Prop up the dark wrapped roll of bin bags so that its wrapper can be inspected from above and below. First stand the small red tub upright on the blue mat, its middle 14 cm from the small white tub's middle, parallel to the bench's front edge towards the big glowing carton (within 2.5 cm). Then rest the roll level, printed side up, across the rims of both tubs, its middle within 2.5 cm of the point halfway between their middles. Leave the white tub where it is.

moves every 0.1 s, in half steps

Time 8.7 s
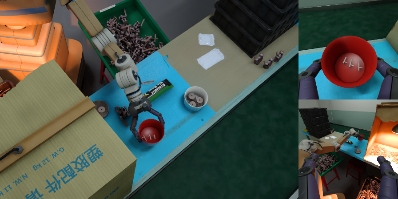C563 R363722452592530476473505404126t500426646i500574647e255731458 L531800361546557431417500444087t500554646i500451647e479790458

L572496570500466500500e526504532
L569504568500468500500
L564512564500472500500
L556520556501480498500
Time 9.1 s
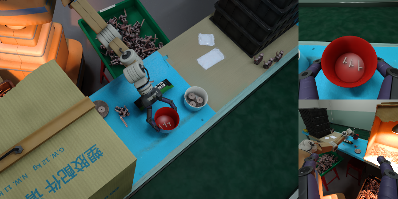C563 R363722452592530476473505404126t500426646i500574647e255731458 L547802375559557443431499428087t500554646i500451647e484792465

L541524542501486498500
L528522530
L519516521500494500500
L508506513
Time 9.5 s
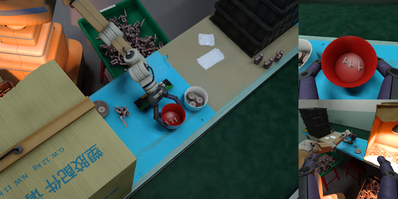C563 R363722452592530476473505404126t500426646i500574647e255731458 L553807381562557446435500424087t500554646i500451647e486793469

L501500506
hold
hold
L498506503
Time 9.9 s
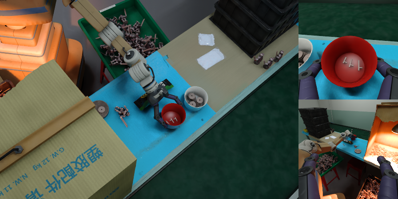C563 R363722452592530476473505404126t500426646i500574647e255731458 L553807381562557446435500424087t500554646i500451647e486793470

L498514503
L499516502500502500500
L499512502t500493501i500511500
Lt500498500i500504500
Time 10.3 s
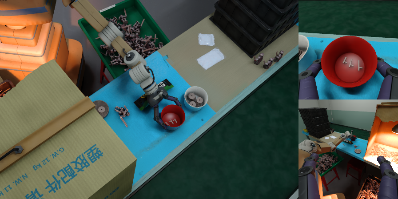C563 R363722452592530476473505404126t500426646i500574647e255731458 L553811381562557446434500425087t500554646i500451647e485794470

L498500503t500501500i500499500
Lt500503500i500497500
Lt500505500i500495500
L499494502t500510500i500488500
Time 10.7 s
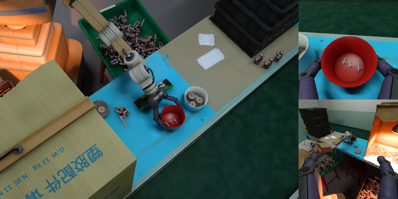C563 R363722452592530476473505404126t500426646i500574647e255731458 L553811381562557446434500425096t500559646i500446647e485795471

Lt500507500i500490500
Lt500502500
hold
hold
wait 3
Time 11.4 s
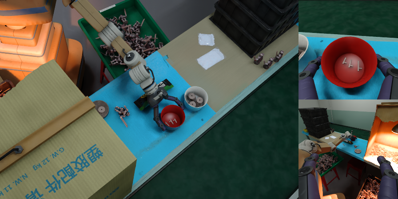C563 R363722452592530476473505404126t500426646i500574647e255731458 L553811381562557446434500425108t500563646i500438647e485794470

L480478517507504498500
L462460532512508494500
L450446545519512491500
L446444550523514489500t500494500i500505500
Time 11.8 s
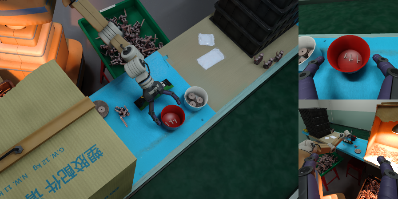C563 R363722452592530476473505404126t500426646i500574647e255731458 L547805386561559447431508428108t500563646i500438647e484798473

L455452544528516486500t500488500i500511500
L466464537531518485500t500489500i500511500
L475472531532520486500t500492500i500511500
L478476526532520486500t500496500i500511500
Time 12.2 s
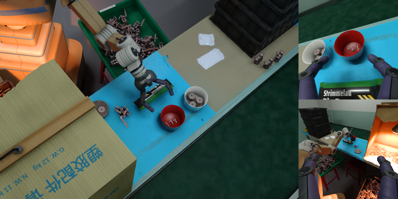C563 R363722452592530476473505404126t500426646i500574647e255731458 L539797394561563452424529442085t500551646i500449647e481800470

L482480524532520486500t500496500i500510500
L483482523531520485500t500495500i500504500
L483484523531520485500t500493500i500503500
L483486523531518485500t500501500i500506499e489490475
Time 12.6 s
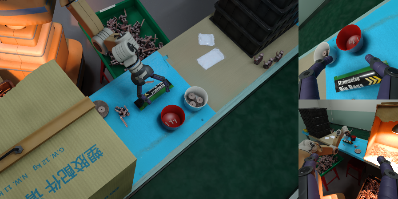C563 R363722452592530476473505404126t500426646i500574647e255731458 L536794399562566457421549462071t500545646i500457647e478799465

L485488521531518485500t500500499i500502500
L485490521531520485500t500498500i500502500
L485492521531520485500t500492500i500506500
L483494523531518485500t500497500i500499500
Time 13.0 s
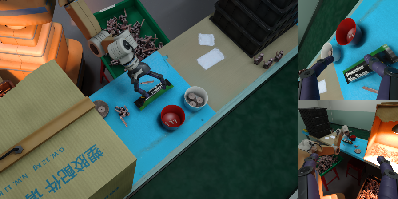C563 R363722452592530476473505404126t500426646i500574647e255731458 L533793403564568463424563486064t500542646i500461647e474798461

L483498523531518485500
L485500521531518485500
L485502521531518485500
L485504521531518485500
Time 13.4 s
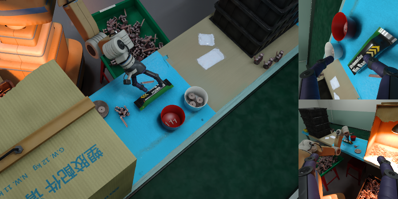C563 R363722452592530476473505404126t500426646i500574647e255731458 L530794407567568470431572511065t500542646i500460647e472800460

L483506523532520486500
L483508523529520487500e495516511
L485508521529518487500e502518524
L486510519528518486500e509520531
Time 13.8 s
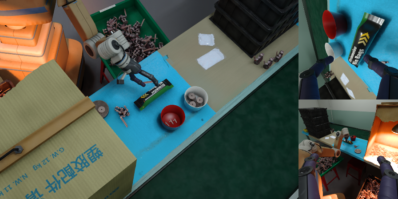C563 R363722452592530476473505404126t500426646i500574647e256731458 L527796412570567475442573536065t500542646i500460647e470803462

L487510518524516488500e510516530
L489508515520512490500e512514528
L492506511515510493500e511508523
L493504510511506495500e507504515
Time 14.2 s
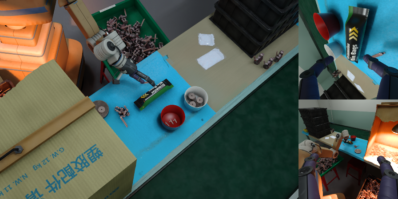C563 R363722452592530476473505404126t500426646i500574647e256731458 L525799415573565478452571552065t500542646i500460647e472806468

L495500506507504498500e504502508
hold
hold
hold
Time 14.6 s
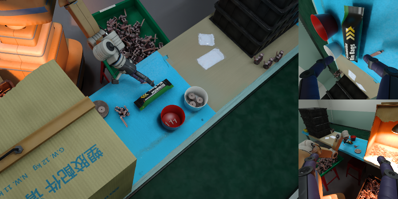C563 R363722452592530476473505404126t500426646i500574647e256731458 L525799415573565479454569556065t500542646i500460647e472807469

L511512495504498505500
L523528489507498508500
L529534487509498509500
L527530487507500508500
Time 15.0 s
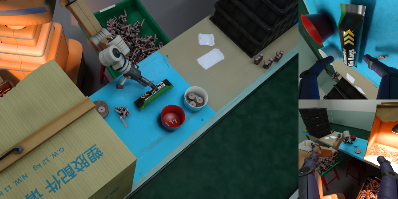C563 R363722452592530476473505404126t500426646i500574647e256731458 L530805413570570484450564558065t500542646i500460647e475805469

L521524488504500505500
L517522490503500502500
L515518493
L512514494
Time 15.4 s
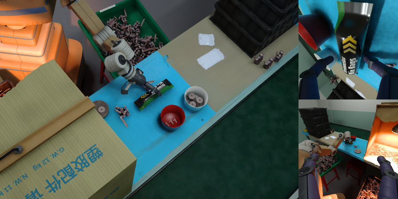C563 R363722452592530476473505404126t500426646i500574647e255731458 L534811410569571485449562560065t500542646i500460647e479802471

L506506499
L502500501
hold
Lt500501501
R499498502 Lt500500501i500501500
L499500502t500495500i500508499
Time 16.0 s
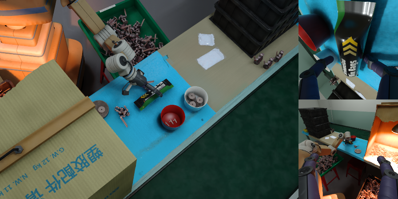C563 R363722452592530476473505404126t500426646i500574647e256731458 L534811410568571485449562560064t500541646i500460647e480802471

L498504503500502500500t500489499i500517498
L498504503t500483497i500525495
L496502502t500483497i500522495
L497500500i500517496
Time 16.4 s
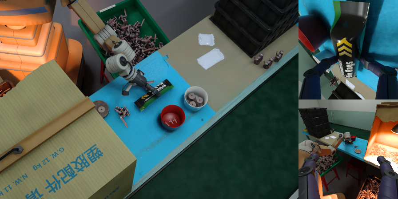C563 R363722452592530476473505404126t500426646i500574647e256731458 L534813410568572485449561560044t500531645i500471645e480802472

L497502500t500491499i500512498
Lt500493499i500510499
Lt500496499i500508499
Lt500495499i500512498
Lt500489497i500521494
L500496500t500483496i500528491
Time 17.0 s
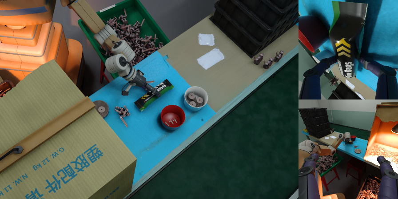C563 R363722452592530476473505404126t500426646i500574647e256732458 L534813410568571485449562560044t500530645i500470646e480802472

L507478498498500499500i500528491
L516454492495500496500t500482495i500528491
L531432485492500494500t500480494
L542418476490498493500
